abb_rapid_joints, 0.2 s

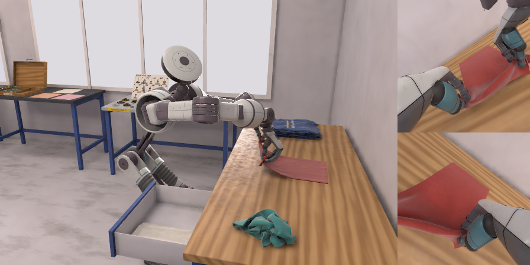R joints 141 33 -110 108 86 -69 66, 692 -29 882, -37 -6 -93, 92 14 -37, 0, tips 24 42 154, 31 63 155, 5 59 154. L joints 94 55 -53 138 49 -104 74, 606 186 926, 0 0 -100, -99 -15 0, 0, tips 21 -55 152, 36 -68 155, 7 -59 152. Torso joints 322. Base. Camera 1018 -1728 1587, -38 87 -31, 92 40 0
T_ROB_R: MoveAbsJ [141.0,33.4,-110.5,107.9,85.7,-69.0,66.4], vmax, fine, tool0;
T_ROB_R: g_MoveTo 0.0;
T_ROB_R: Set_thumb [24.5,42.4,154.4];
T_ROB_R: Set_index [30.7,63.3,155.0];
T_ROB_R: Set_middle [4.7,59.3,153.8];
T_ROB_L: MoveAbsJ [94.2,54.6,-52.8,138.1,49.0,-104.0,74.4], vmax, fine, tool0;
T_ROB_L: g_MoveTo 0.0;
T_ROB_L: Set_thumb [20.9,-55.4,152.1];
T_ROB_L: Set_index [36.3,-67.9,155.1];
T_ROB_L: Set_middle [6.9,-58.5,152.1];
Set_torso [321.8];
Set_base [0.0,0.0,0.0];

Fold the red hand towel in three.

T_ROB_R: MoveAbsJ [140.7,34.4,-111.1,110.3,81.6,-67.2,69.2], vmax, fine, tool0;
T_ROB_R: Set_thumb [25.7,81.7,137.4];
T_ROB_R: Set_index [28.0,39.4,143.4];
T_ROB_R: Set_middle [7.1,49.1,148.5];
T_ROB_L: MoveAbsJ [93.6,54.8,-53.6,138.3,48.0,-103.5,74.8], vmax, fine, tool0;
T_ROB_L: Set_thumb [25.7,-85.3,137.0];
T_ROB_L: Set_index [28.8,-45.9,144.9];
T_ROB_L: Set_middle [7.1,-51.2,148.0];
